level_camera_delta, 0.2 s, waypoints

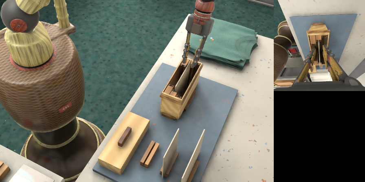R 214 922 925, -16 93 -32, 89 -1 -46, 28. Camera 1116, 0 77 64, 100 0 0

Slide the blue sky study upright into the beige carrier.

R492465473500500500500
